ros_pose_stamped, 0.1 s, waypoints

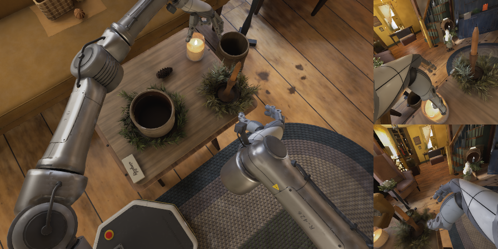R 648 190 920, 36 68 -64, 88 -47 0, 62, tips 12 12 134, 25 89 135, 7 90 135, -11 44 71. L 740 540 835, -6 -31 -95, -90 44 -8, 104, tips 9 9 133, 26 -111 135, 7 -111 136, -11 -43 71. Camera 348 134 1498, 19 24 -95, 81 -59 2
right_pose: {position: {x: 0.6479, y: 0.1897, z: 0.9204}, orientation: {x: -0.777, y: -0.467, z: -0.362, w: 0.217}}
right_gripper: {position: 0.0616}
right_thumb: {thumb_x: 0.0122, thumb_y: 0.0119, thumb_z: 0.1340}
right_index: {index_x: 0.0255, index_y: 0.0894, index_z: 0.1353}
right_middle: {middle_x: 0.0066, middle_y: 0.0899, middle_z: 0.1350}
right_ring: {ring_x: -0.0109, ring_y: 0.0436, ring_z: 0.0710}
left_pose: {position: {x: 0.7396, y: 0.5404, z: 0.8348}, orientation: {x: 0.518, y: -0.841, z: 0.117, w: 0.108}}
left_gripper: {position: 0.1037}
left_thumb: {thumb_x: 0.0089, thumb_y: 0.0090, thumb_z: 0.1330}
left_index: {index_x: 0.0256, index_y: -0.1110, index_z: 0.1354}
left_middle: {middle_x: 0.0071, middle_y: -0.1114, middle_z: 0.1355}
left_ring: {ring_x: -0.0109, ring_y: -0.0432, ring_z: 0.0712}

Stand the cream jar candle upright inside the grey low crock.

right_pose: {position: {x: 0.6481, y: 0.1894, z: 0.9208}, orientation: {x: -0.777, y: -0.467, z: -0.362, w: 0.217}}
right_gripper: {position: 0.0615}
right_thumb: {thumb_x: 0.0118, thumb_y: 0.0115, thumb_z: 0.1339}
right_index: {index_x: 0.0255, index_y: 0.0889, index_z: 0.1355}
right_middle: {middle_x: 0.0066, middle_y: 0.0901, middle_z: 0.1350}
right_ring: {ring_x: -0.0109, ring_y: 0.0438, ring_z: 0.0704}
left_pose: {position: {x: 0.7353, y: 0.5683, z: 0.8348}, orientation: {x: 0.496, y: -0.867, z: 0.036, w: 0.034}}
left_thumb: {thumb_x: 0.0087, thumb_y: 0.0092, thumb_z: 0.1339}
left_index: {index_x: 0.0255, index_y: -0.1104, index_z: 0.1358}
left_middle: {middle_x: 0.0071, middle_y: -0.1110, middle_z: 0.1355}
left_ring: {ring_x: -0.0106, ring_y: -0.0430, ring_z: 0.0708}
